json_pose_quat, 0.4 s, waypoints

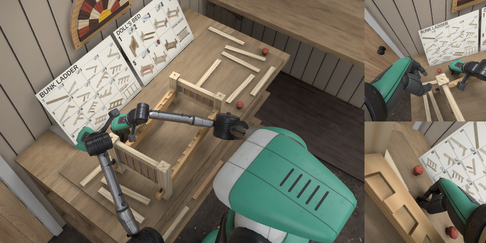R 656 -265 27, 3 -9 -100, 98 19 1, 0, tips 15 38 124, 16 56 125, 7 44 65, -10 41 57, -22 41 52. L 606 -78 290, -7 -35 -93, -99 15 2, 13, tips 15 -27 124, 15 -67 125, 7 -44 74, -10 -40 66, -21 -39 60. Base. Camera 111 422 1320, 21 -54 -82, -93 -36 0
{"right": {"position": [0.656, -0.265, 0.027], "rotation": [0.041, 0.636, 0.770, -0.027], "gripper": 0.000, "thumb": [0.015, 0.038, 0.124], "index": [0.016, 0.056, 0.125], "middle": [0.007, 0.044, 0.065], "ring": [-0.010, 0.041, 0.057], "little": [-0.022, 0.041, 0.052]}, "left": {"position": [0.606, -0.078, 0.290], "rotation": [0.145, 0.643, -0.744, 0.110], "gripper": 0.013, "thumb": [0.015, -0.027, 0.124], "index": [0.015, -0.067, 0.125], "middle": [0.007, -0.044, 0.074], "ring": [-0.010, -0.040, 0.066], "little": [-0.021, -0.039, 0.060]}, "base": [0.000, 0.000, 0.000]}

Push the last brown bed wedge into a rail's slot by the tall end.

{"right": {"position": [0.654, -0.260, 0.057], "rotation": [0.039, 0.636, 0.770, -0.027], "thumb": [0.017, 0.050, 0.120], "index": [0.018, 0.046, 0.121], "middle": [0.007, 0.045, 0.062], "ring": [-0.010, 0.043, 0.056], "little": [-0.021, 0.042, 0.051]}, "left": {"position": [0.607, -0.077, 0.290], "rotation": [0.144, 0.644, -0.744, 0.107], "gripper": 0.016, "thumb": [0.015, -0.025, 0.124], "index": [0.015, -0.068, 0.125], "middle": [0.006, -0.044, 0.073]}}
